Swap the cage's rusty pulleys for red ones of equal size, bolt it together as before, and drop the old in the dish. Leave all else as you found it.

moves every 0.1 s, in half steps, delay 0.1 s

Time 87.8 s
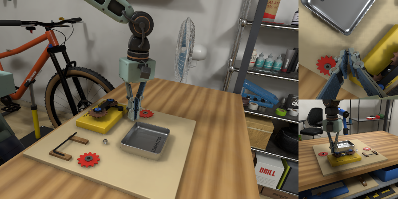C525 R495584406500600501417500445006e415480395

hold
hold
R500498500
R500496500
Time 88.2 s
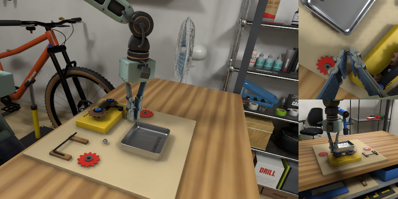C525 R495584406500600501417500445010e415480395

R500492500
R498482500500502500500
R496468500500504500500
R488454501500514500524
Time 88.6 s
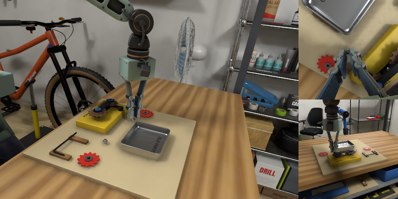C525 R495582406500600500416500445010e414479395

R476442500500528500500
R456448499500546500500
R439468502500566500500
R429486503500576502500
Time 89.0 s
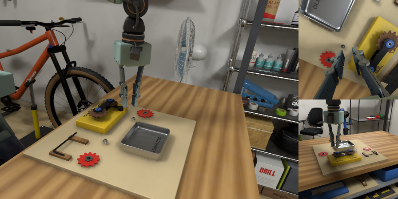C525 R490571405500600500407501464029e407471397

R426494500500580502500
R438496500500570502500
R456496501500550500500
R476500501500528502500
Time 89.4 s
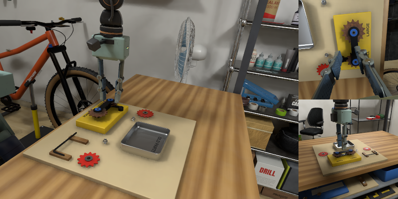C525 R473569406501600500403501525034e393460402

R490500499500510502500
hold
hold
R502512500500498500492
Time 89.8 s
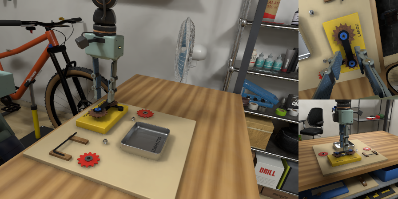C525 R471569406500600500406500533034e392460403

R502524500
R500528498
R500522498
R500512500
